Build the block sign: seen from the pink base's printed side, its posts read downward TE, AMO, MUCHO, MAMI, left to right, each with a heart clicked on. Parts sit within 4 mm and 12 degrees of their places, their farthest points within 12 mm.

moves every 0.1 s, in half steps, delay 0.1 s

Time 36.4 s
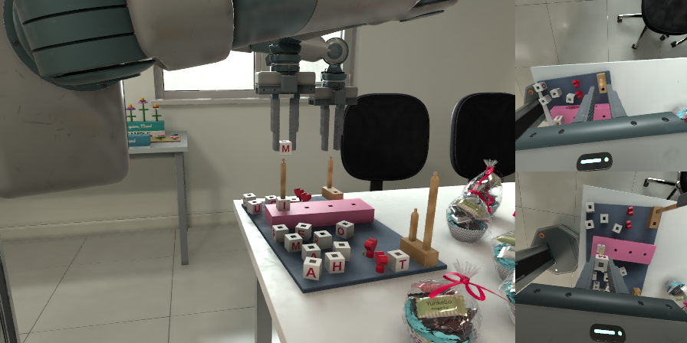C515 R515543466500600500598500519028e554467391 L552552514500600500596500528027e468470524

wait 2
R499508498499502498500
R497516499
R496528498
R498534497
R499546496
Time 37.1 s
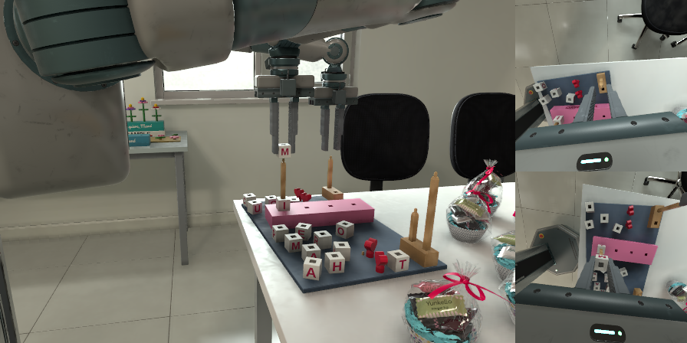C515 R514546466500600499598500518028e554469392 L552552514500600500596500528027e468470524

R501558497500500500500
R501580497
R499596498
R499594498
R499578498e498544508 L499502498
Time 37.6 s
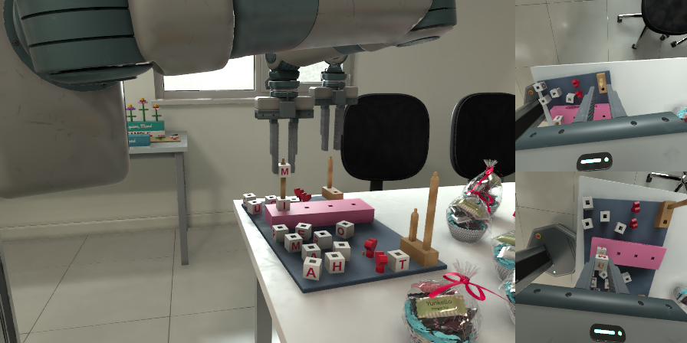C515 R515561466500600499598500518028e555479394 L552552514500600500596500528027e468470524

R499552498e497528507 L499522496
R498534497e499522503 L499546496
L499574496
R501508497500500500513 L501586497
L499574498
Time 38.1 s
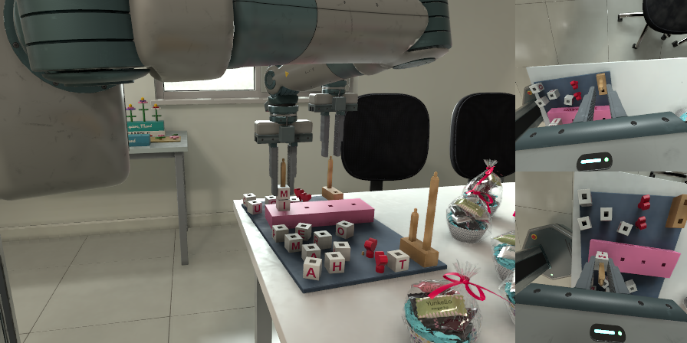C515 R515570466501600499598500518028e554483394 L552560514500600500596500528027e469476524

R501498497 L498544497502500499473
R499480498 L499516498
R498464494
R506454481 L498500497
R520454462 L499496498
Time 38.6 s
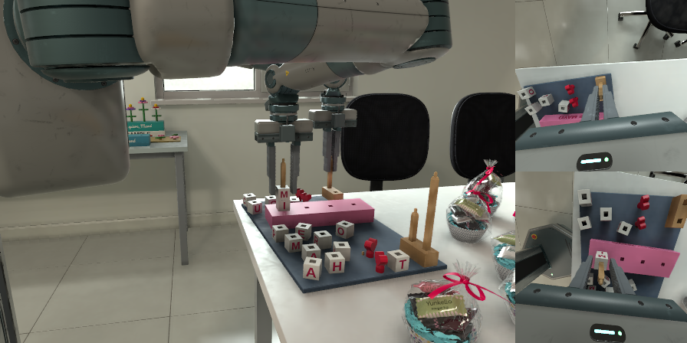C515 R514568465501600499598500518041e555481393 L552568514500600500596499528009e469479524

R543456436500498500500 L499480498
R564456417 L501460497
R582456404500496500500 L499432496
R591456403500496500500 L498418489e501460494
R598456406500494500500e534474380 L494428470e500458493
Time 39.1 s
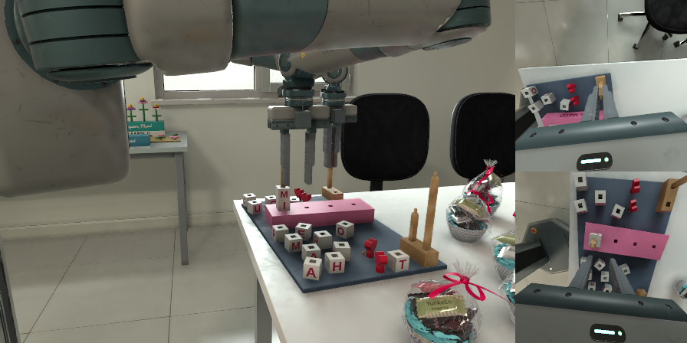C515 R526559452501600499598500520041e563475374 L552562514500600500596499528009e468475524

R602454412500494500486 L487450443500502500500
R605454416 L484476409498504501500
R607454419500496500500 L478490384498508501500
R606454422500496500500 L478498369498510501500e525488476
R607454423500496500500 L476502363500510500500e530486470
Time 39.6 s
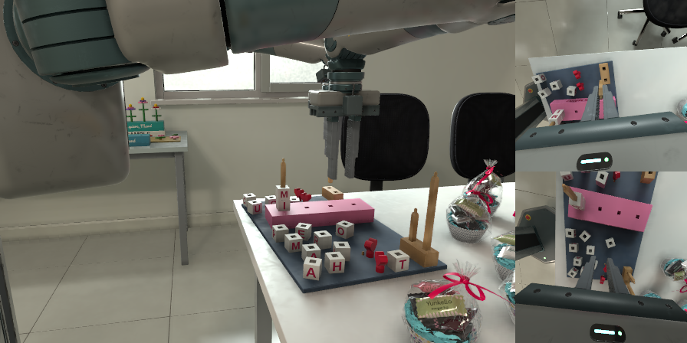C515 R547550435500600500597500523027e567471350 L550554499501600500597499526009e469469522

R610454427500494500500 L476508366500510500500e535492466
R611454428 L475512376500508500500e533500467
R610456434499496498500 L481514402498506501500e532502468
R606460439499496498500 L486516430e525508476
R584472452 L491510462
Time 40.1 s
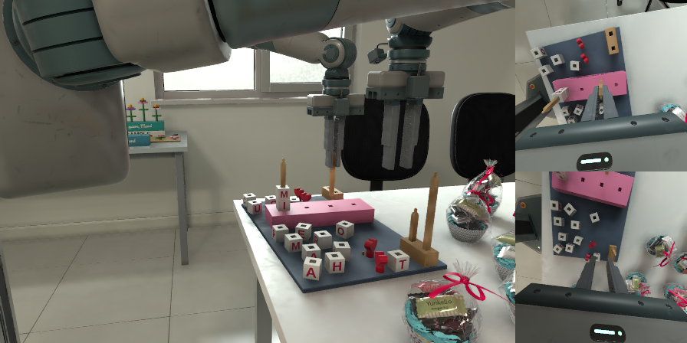C515 R571541420500600500596500526027e567468334 L546556474500600501598499520009e475467516

R559484466
R531494481
hold
hold
hold
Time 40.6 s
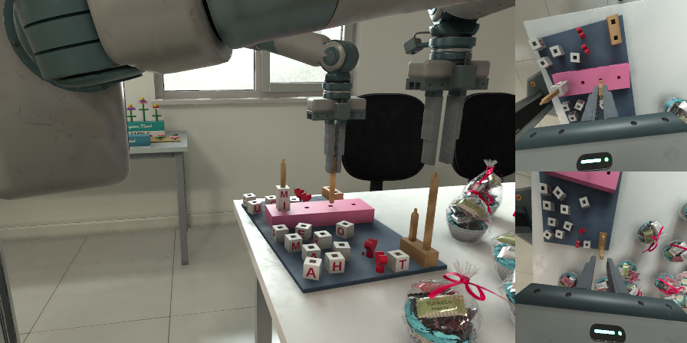C515 R581538414500600500596500528027e567468330 L545557471500600500598500520009e476467516

L497498499
hold
hold
R497498502
R495498503
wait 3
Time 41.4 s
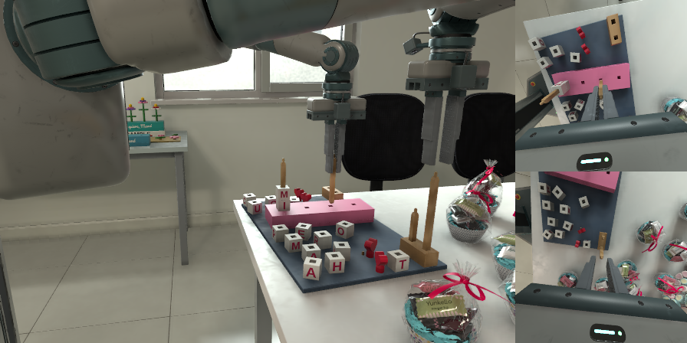C515 R581538415500600500596500528027e567468331 L545557471500600500598500520009e476467515

hold
L496504501
L495512503
L495518503
L497520502
L496522501
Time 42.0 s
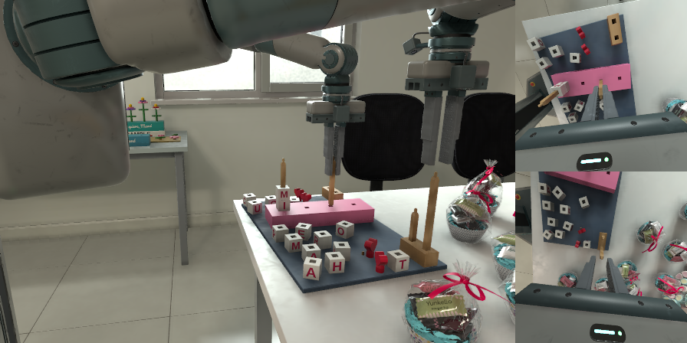C515 R581538415500600500596500528027e567468331 L545560471500600500598500520009e476469516

R497502499 L497528499
R498522501 L497538499
R501548502 L497546499
R502576503 L498552501500500500500
R502588503e506540513 L497554502
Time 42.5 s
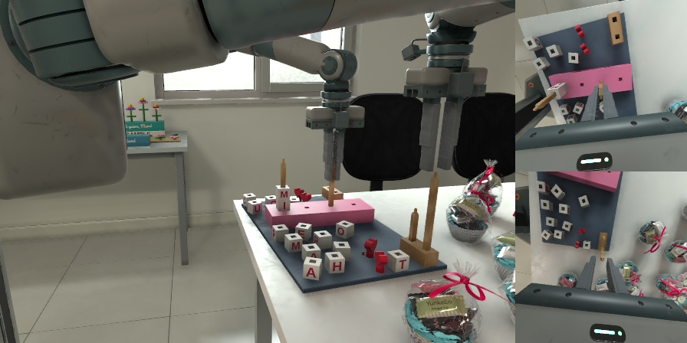C515 R581544415500600500596500528027e568472331 L545563471500600501598499520009e477472516

R501572502 L497544502
R499544503500498500473 L497534502
R498518501 L497522502
R498504501 L497518502500500500518
R498500501500500500500 L497516502
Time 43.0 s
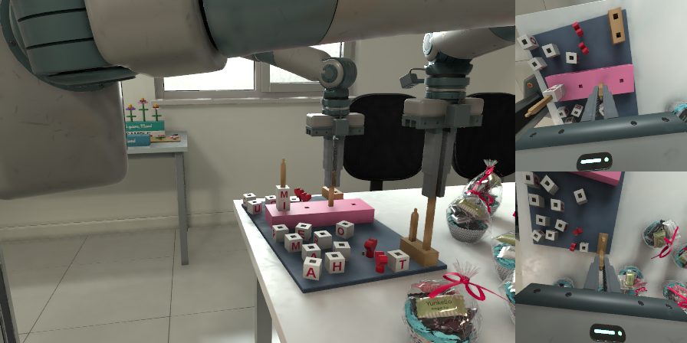C515 R581554415500600500596500528009e568476332 L545567471500600501598500520017e477474516

R498494501 L498510501
R497478499 L497478499
R494456499 L494460502e496474501
R494428499 L489458520
R488416504 L480468545500498500500
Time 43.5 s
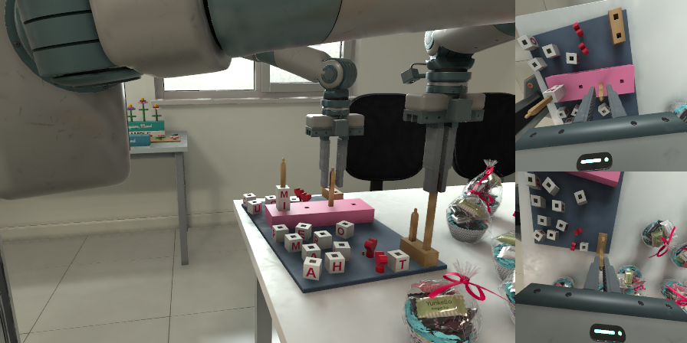C515 R581549415500600500596500528009e568473331 L545565472500600501598500520027e476472516

R465432519 L463488577500494500500
R435456543500502500500 L446504601500490500500e432506564
R408480568498504501500 L424516608500486500500e416506572
R396490589500506500500 L407524605500486500514e407508574
R392496601500506500500 L390528588500486500500e399508572
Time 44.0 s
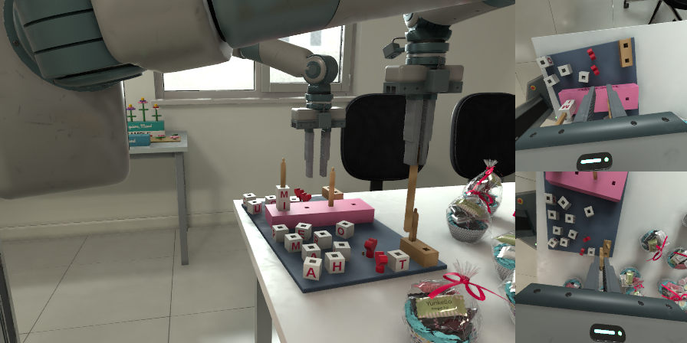C515 R569540424500600500596500526009e567468339 L534565490500600501596500526041e462471529

R393500606500506500500 L380532569500486500500e394508568
R397502608500506500500 L371534545500486500500
R401504610501506502500e482494625 L366534527500486500500
R403506613501506502500 L365534506498486501500
R403506613 L374532490498486501500
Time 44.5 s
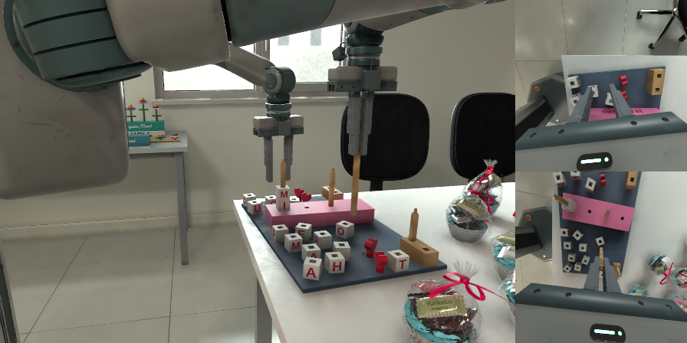C515 R548540446500600499598500522009e564465364 L508572500501600501593499536041e440473541

R408508612502506499500 L397530481
R413508606 L426522481
R431510587502504499500 L458514485
R450510561
R472508534
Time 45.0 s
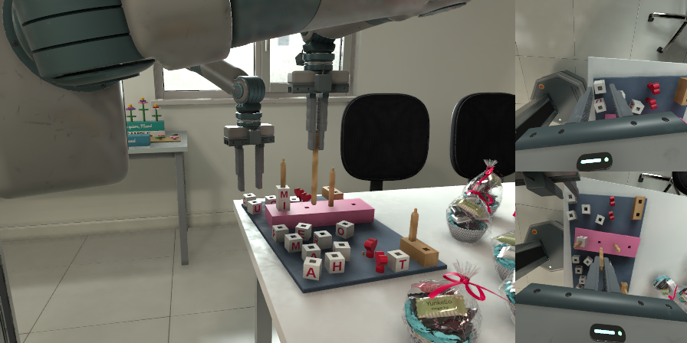C515 R531542467500600499598500519009e557466386 L493577498501600500592499540041e431476545

hold
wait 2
R498498497
hold
R498502497
R499508496
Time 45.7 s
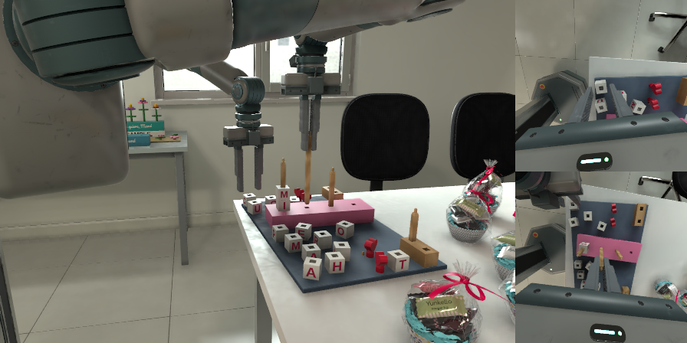C515 R530543469500600500598500519009e556467388 L493577497500600500592500540041e431476545

R500514493
R501516494
R499520496
R499524498
R498530497
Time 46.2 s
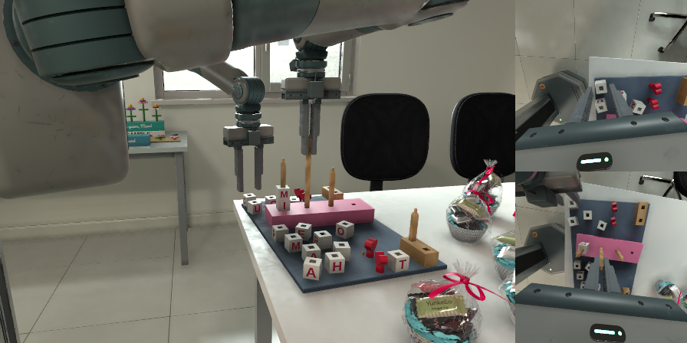C515 R530546468500600500598500519009e556469388 L493577497500600500592500540041e431476545

R498538497
R501546497 L501504497
R501550497 L502516496
R501544497 L502530496e518512495
R501534497 L501546497e517524496
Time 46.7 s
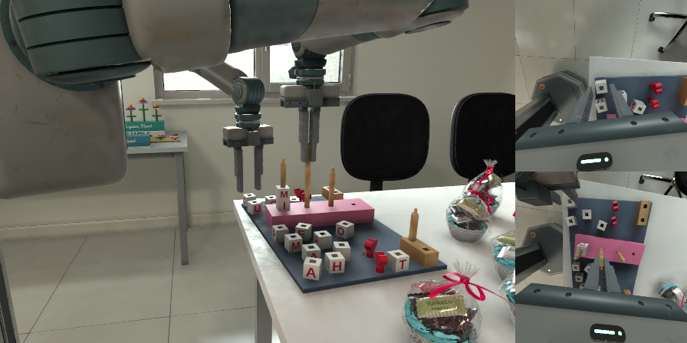C515 R530551468501600499598500519009e556472389 L493578497500600500592500540041e432477545

R499522496 L501546497e518522495
R499518496 L499536498e512522496
R499514496 L502518499e506514498
hold
hold
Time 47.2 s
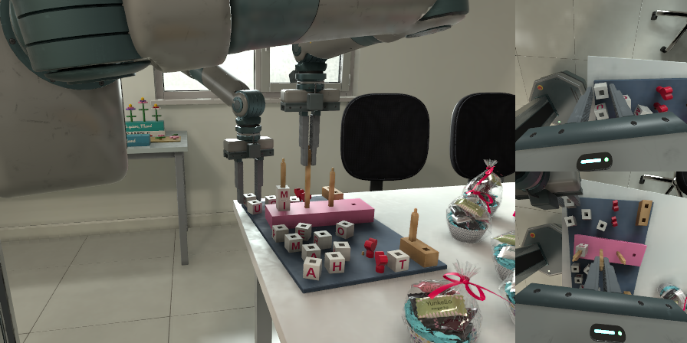C515 R530552468500600500598500519009e556472389 L493586497500600500592500540041e434481544

R499514496500502500518 L499498498502500499460
L499498498
hold
hold
R498494497
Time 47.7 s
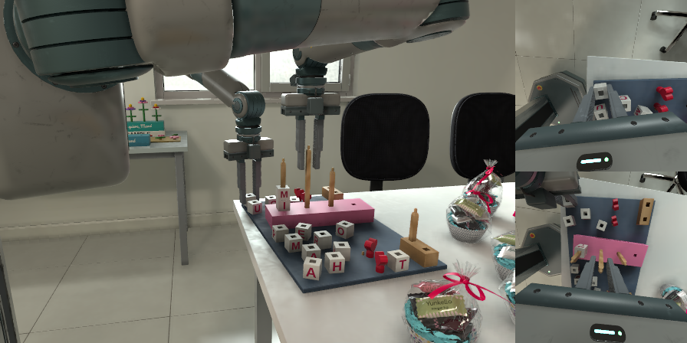C515 R530554468500600500598500518027e557474389 L493586497501600500592499540028e433481544

R498480497 L499496498
R500466493 L501492497
R507462475500498500500e507474478 L501480497
R515468451 L505464497500496500500
R535486420 L519448499500486500500
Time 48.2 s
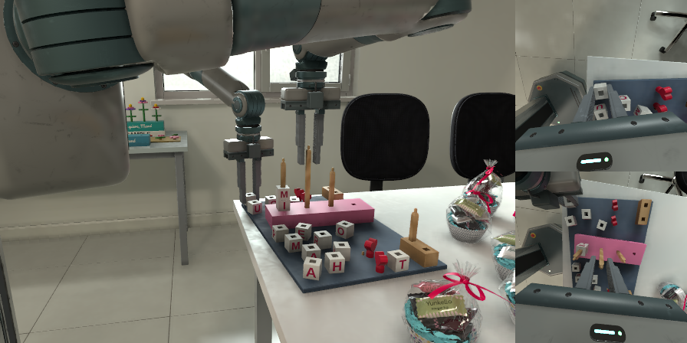C515 R530550467500600500598500519027e558470386 L493585497501600500592499540028e433479544

R555500396501498502500 L537438501500474500500
R575512387501496502500 L553436500501464502500
R588518388501494502500 L560440495501458502500
R595520395 L561446490501454502500
R601522403498496501500e522518395 L561450487500452500500e547476477
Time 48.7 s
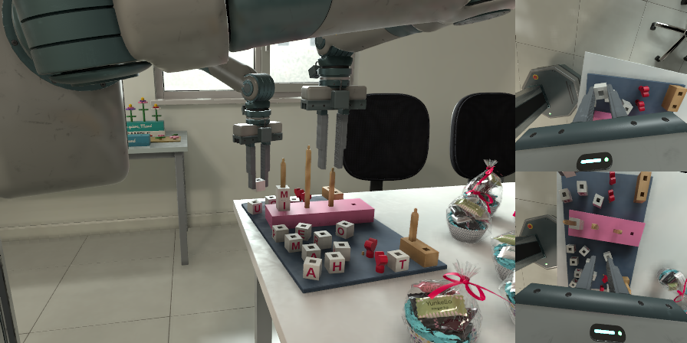C515 R544551447500600501598500521027e566472362 L502573497500600501582500558028e438473542

R610524412500496500500e516518407 L561452482499452498500e549474473
R614526419500494500500 L561454480501454497500
R617528427 L562454477502454499500
R613526434499496498500 L561454472502454499500
R592524451 L560456468500452500500
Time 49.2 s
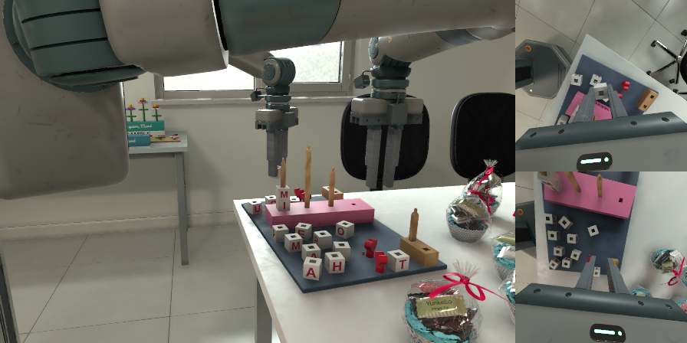C515 R567556430499600501597501525027e568476344 L515563494500600501558499582028e448468536

R565522465499498498500 L559458466499452498500
R534514482 L558460465499452498500
L556460461501452497500e556480459
R503500498 L555462457502452499500e559478455
L554464455502452499500e558474450
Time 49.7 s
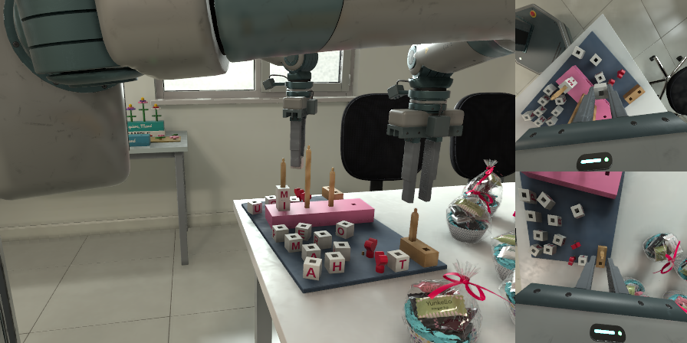C515 R578560425499600500597501526027e569478341 L528555487500600501527499596028e459463529

L555466452500452500500
L555468450499454498500
L556472447499454498500
L552480445499456498500
L545494452501466497500
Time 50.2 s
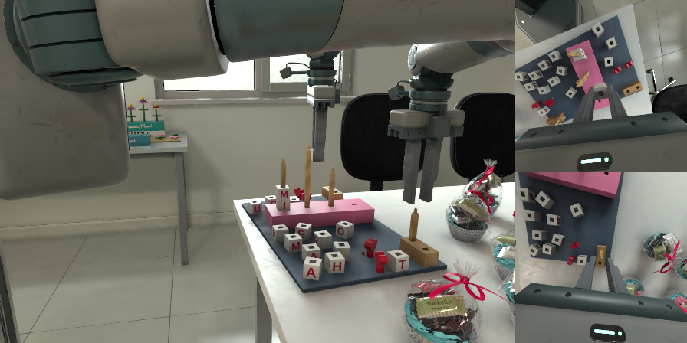C515 R578560425500600500597500526027e569478341 L539549477500600501493499600028e470459519

L533506460502478499500
L520508476
L509506489500496500500
L501500497
hold
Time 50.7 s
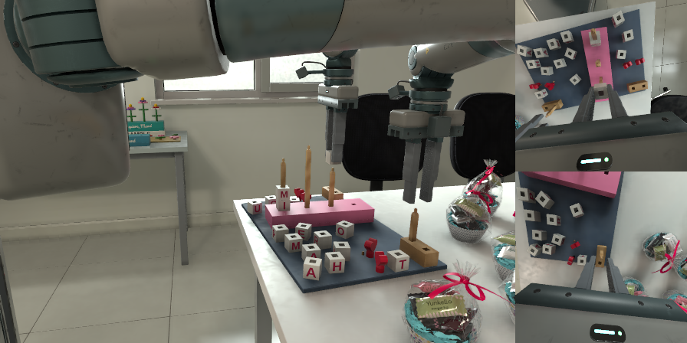C515 R578560424500600500597500526027e569478341 L545550471500600502480498598028e475460514

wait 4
R499498498
hold
hold
L497506502
L497516502497500499500
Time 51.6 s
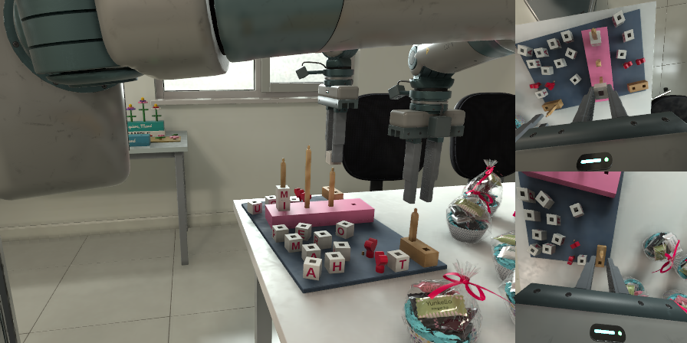C515 R578560424500600500597500526027e569478341 L545550471500600501480499598028e475460514

L497528502e506518501
L497534502
L497546499
L496560501
L497582499
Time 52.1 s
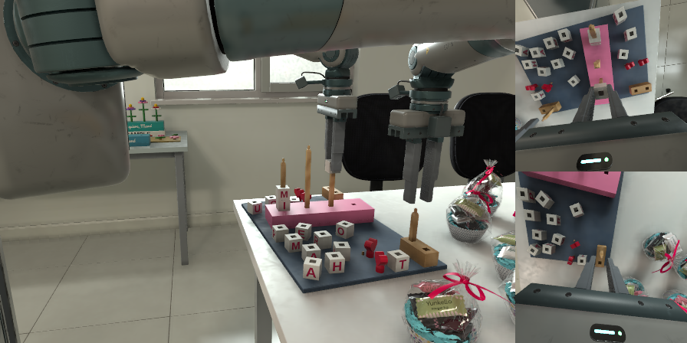C515 R578560424500600500597500526027e569478341 L545558471500600500480500598028e476465514

L498596501e518560495
L498594501
L498578501
L497554499
R497502499 L497534499
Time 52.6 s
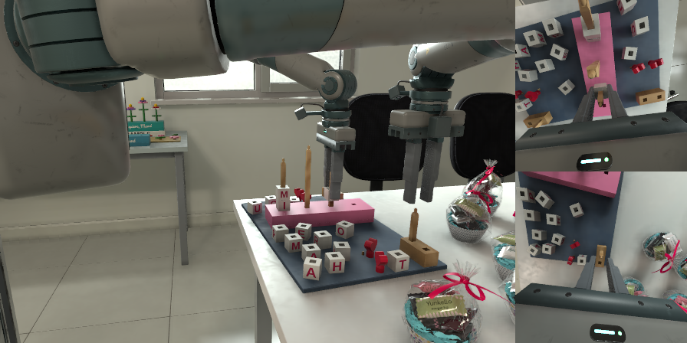C515 R578560424500600500597500526027e569478341 L545575471500600500480500598028e479475514

R498522501 L497518499
R497546502 L497508499500500500513
R497574502
R497586502 L498496501
R498570501 L498478501
